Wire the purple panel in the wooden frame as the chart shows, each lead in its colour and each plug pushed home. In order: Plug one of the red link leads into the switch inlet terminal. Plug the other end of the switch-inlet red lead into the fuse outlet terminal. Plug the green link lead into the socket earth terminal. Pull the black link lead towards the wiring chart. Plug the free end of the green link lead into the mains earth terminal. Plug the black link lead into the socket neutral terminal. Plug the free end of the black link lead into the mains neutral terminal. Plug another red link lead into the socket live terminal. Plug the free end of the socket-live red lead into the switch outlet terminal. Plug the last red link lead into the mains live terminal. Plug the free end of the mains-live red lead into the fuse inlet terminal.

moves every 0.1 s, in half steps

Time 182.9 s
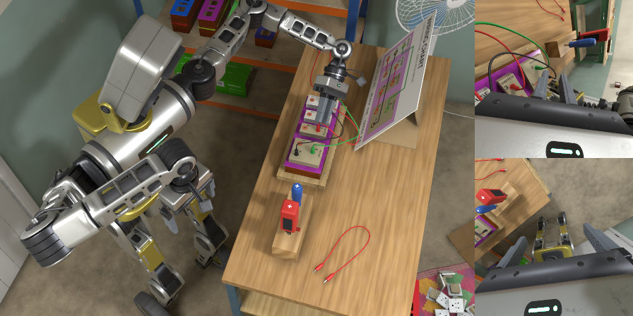C556 R453777401500600500434500425110e391736365 L536831498467559426444425465021e491781569

L492504381529490555500
L493508379533488551500
L491510378537484548500
L491508378540480544500
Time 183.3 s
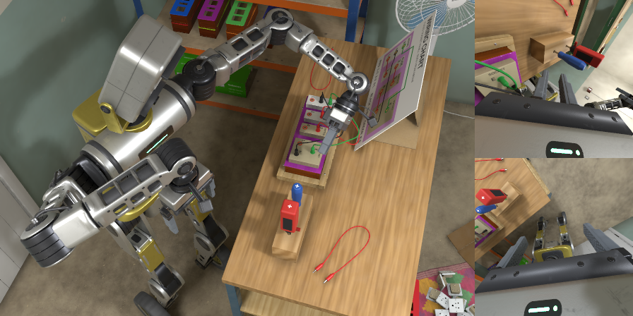C556 R453777401500600500434500425110e391736365 L534832472449558437480420443021e509785553

L491512378542476540500e564506408
L491516378543474536500e555506399
L494526382547470531500e546502398
L492538388548468529500e536504395
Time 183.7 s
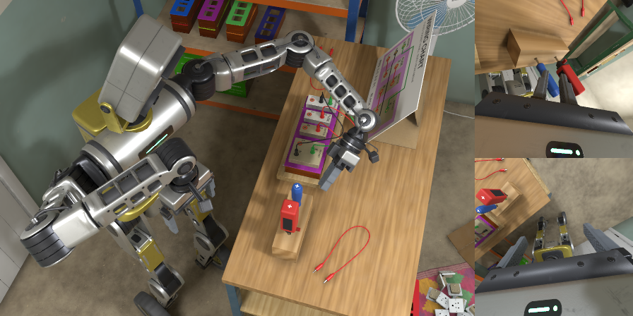C556 R453777401500600500434500425110e391736365 L532836445443563447513443419021e522786531

L494546392547464524500
L493554394546462521500
L492562398544460517500
L493566404541460515500
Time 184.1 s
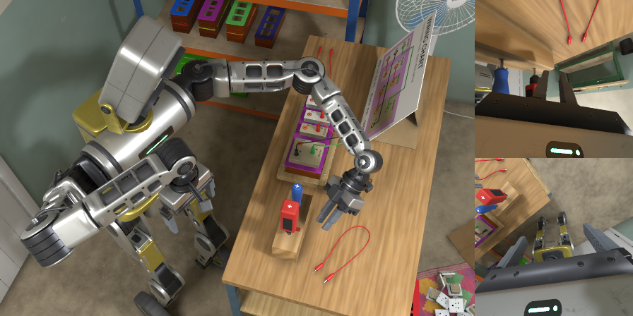C556 R453777401500600500434500425110e391736365 L531848422445570455544478413021e526788507

L495568418535462510500
L496566433527468507500
L497560456518478506500
L499548474510486503500
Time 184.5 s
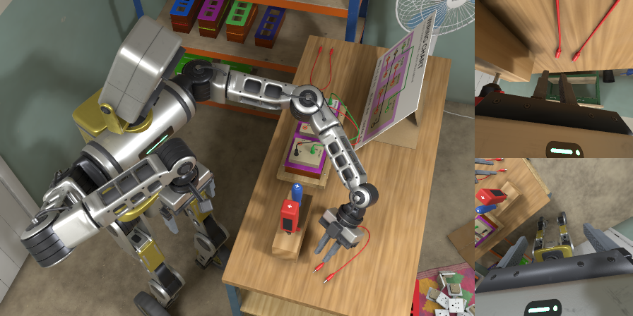C556 R453777401500600500434500425110e391736365 L529860408450576458562498422021e523794488

L503526490
L501508498
hold
hold
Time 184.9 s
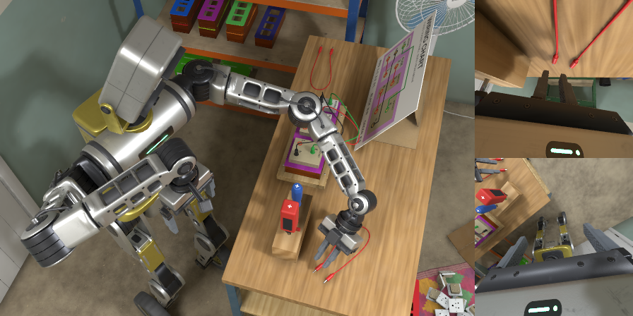C556 R453777401500600500434500425110e391736365 L529865406451577459565501424021e522795486

L499510502
L499520502
L498528503
L498530503498500499500
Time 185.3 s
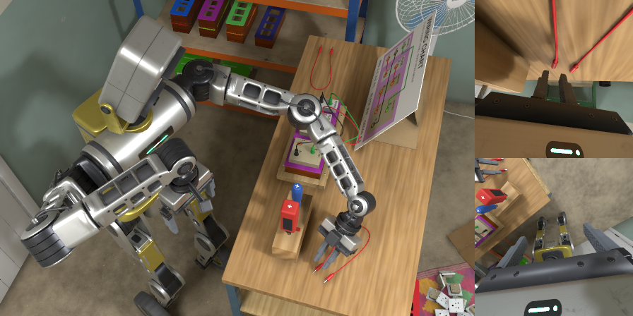C556 R453777401500600500434500425110e391736365 L529868406451577458565501424021e522797486

L498526503
L499522502
L500516500
L500512500
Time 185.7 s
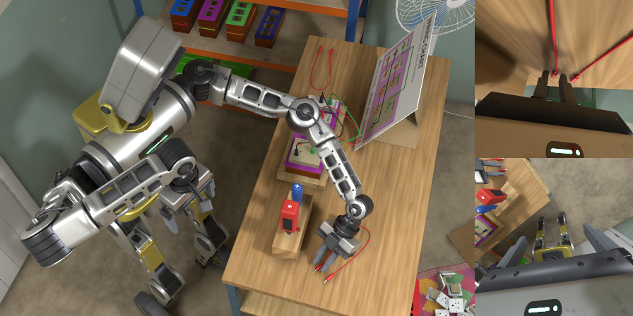C556 R453777401500600500434500425110e391736365 L529873406451577458565500424021e521800485

hold
hold
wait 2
L498502499500500500478
hold
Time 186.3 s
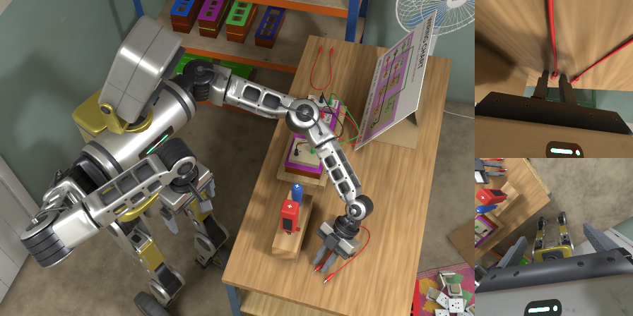C556 R453777401500600500434500425110e391736365 L529874407451577458565500424014e521801485

hold
hold
L502490501498500499500
L502468504497502498500
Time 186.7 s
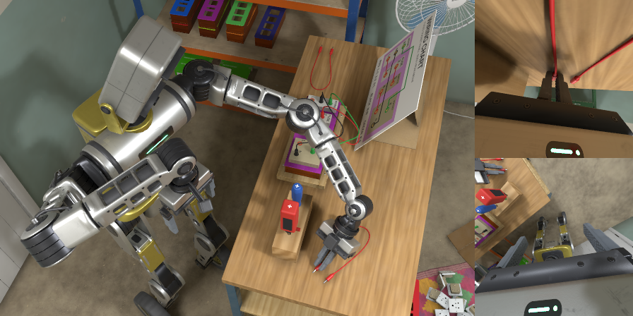C556 R453778401500600500434500425110e391736365 L529873407451577458565500424009e521800485

L503440512491508496500
L504420522484516491500
L506408536478524486500
L508400547468532482500
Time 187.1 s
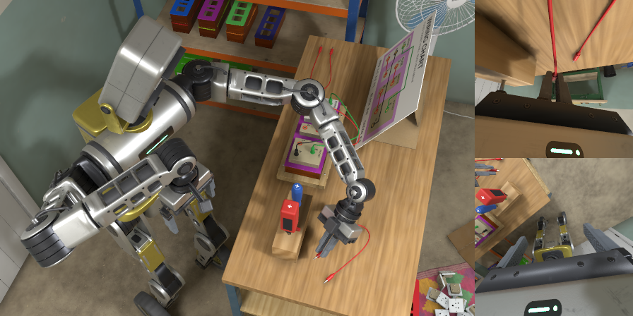C556 R453777401500600500434500425110e391736365 L530857411452575455556486418009e525791497

L509396553462536478500e507456589
L509398556461534472500
L508404557461532469500
L508414560462530468500
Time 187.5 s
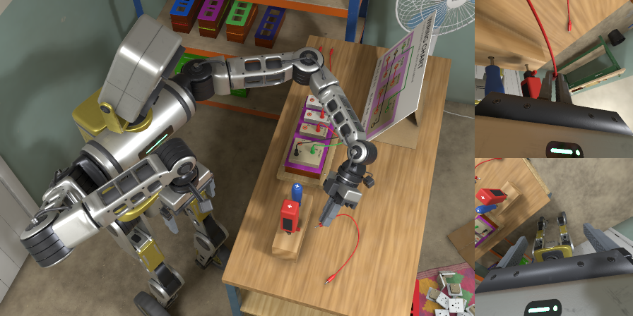C556 R453777401500600500434500425110e391736365 L531838422454571447532457416009e525783517

L512428563462530463500
L511448567465528460500
L510466571467526457500
L511482577468524455500
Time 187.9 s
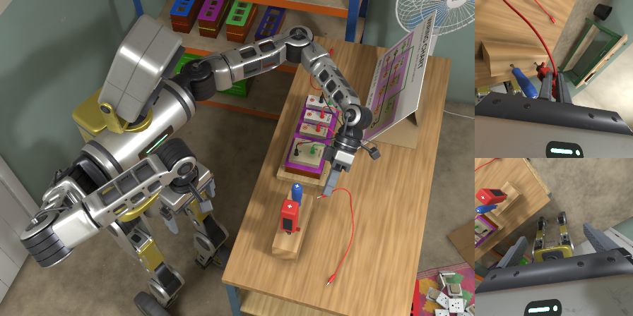C556 R453778401500600500434500425110e391736365 L534824436462567437498431428009e519782537

L512492580472524453500
L508498582476522451500
L503500581477522449500
L495500583480522449500
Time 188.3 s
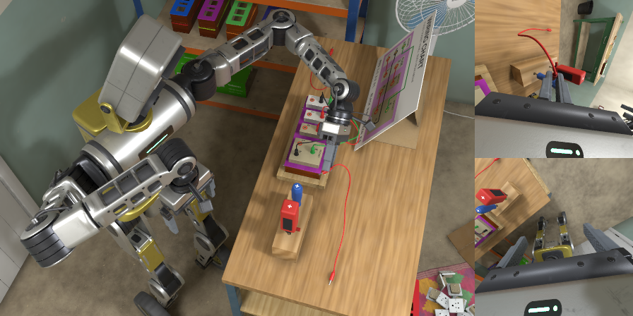C556 R453777401500600500434500425110e391736365 L535822456476565428455427449009e508782555

L488500582484522447500
L481504582485522445500e417500571
Re500502500 L477508584491522444500e406508563
L474512587494520444500
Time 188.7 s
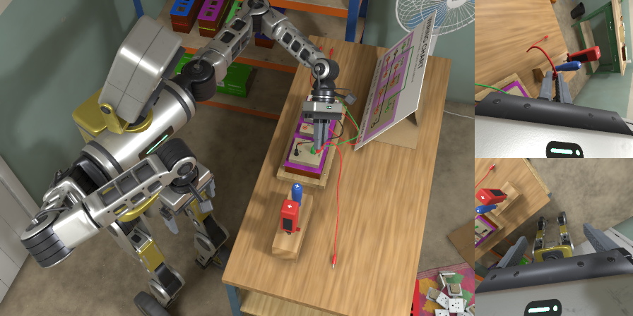C556 R453778401500600500434500425110e391736365 L532823474491564424421449466009e489783570

L471520588498518444500
L472528591501516447500
L475536583505514452500
L480548569506510460500e411524515
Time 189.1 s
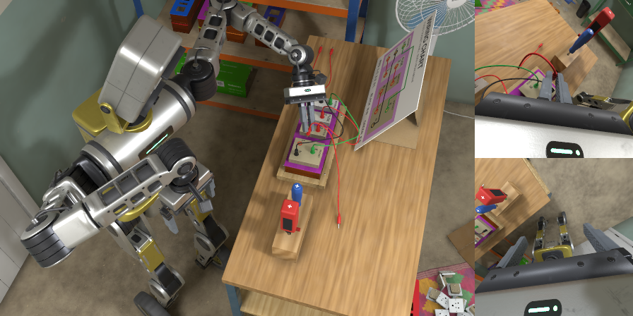C556 R453777401500600500434500425110e391736365 L526828493508564424404484476009e464785579

L485560548505506472500
L491566530503504482500
L496566516501502491500
L500560507
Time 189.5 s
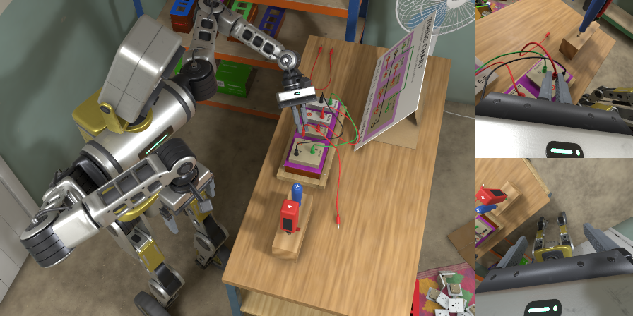C556 R453777401500600500434500425110e391736365 L523842501516564425402500479009e455789580

L500542503
L500518500
hold
hold
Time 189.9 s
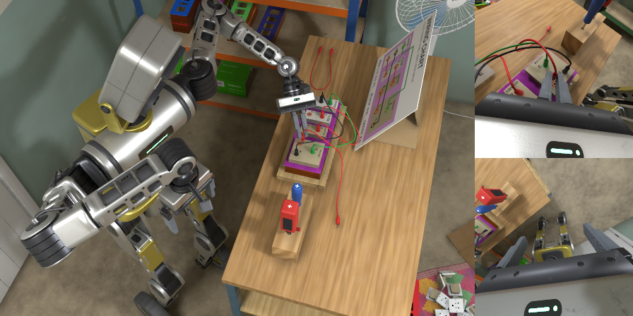C556 R453777401500600500434500425110e391736365 L523848501516564425402500479009e457790580

hold
L499500502
L496502502
L490502503503500500500
L488502503
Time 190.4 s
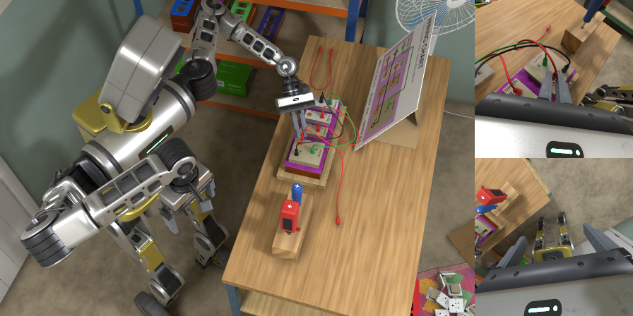C556 R453777401500600500434500425110e391736365 L522848502516565425402500479009e456790580

L492504504
L496506502
L500508500
L500510500e501510498
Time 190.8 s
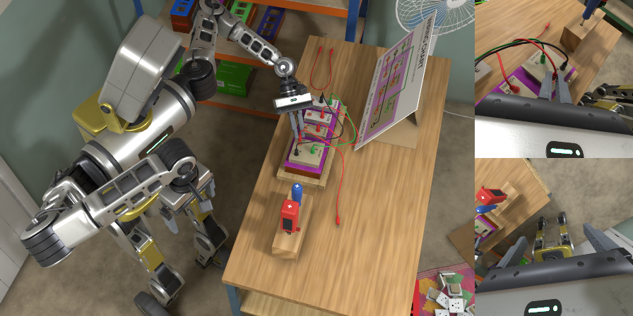C556 R453777401500600500434500425110e391736365 L521849502516565426402500479009e455790580

L500510500
L502510501
L500512500
L500514500
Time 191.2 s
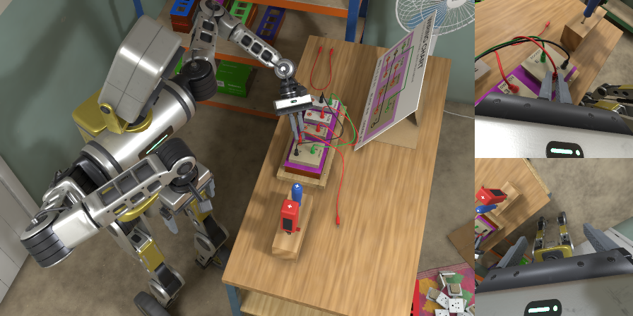C556 R453777401500600500434500425110e391736365 L521851502516565425402500479009e455791580

L500516500
L500516500
L500520500
L502522501
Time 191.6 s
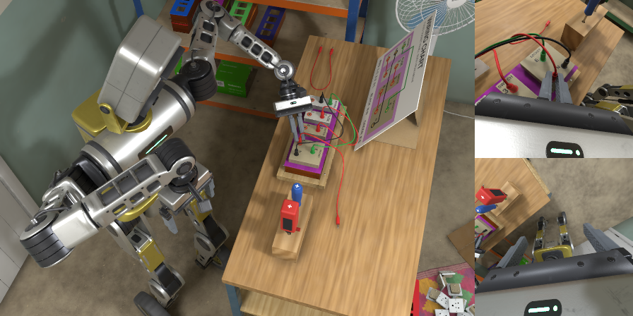C556 R452777401500600500434500425110e391736365 L521852502516564425402501479009e455792580

L502518501
L502520501
L502518501
L502514501
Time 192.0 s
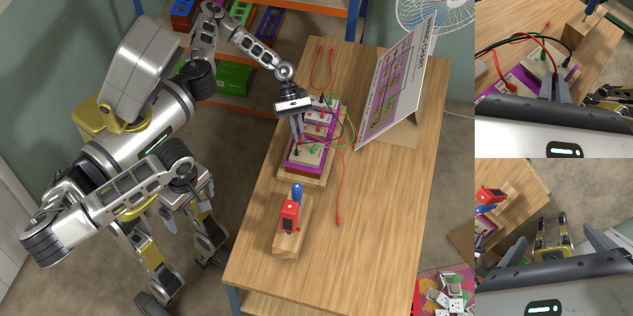C556 R452777401500600500434500425110e391736365 L521853502516563424402501479009e455793579

L502510501
L502506501
L502504501
hold
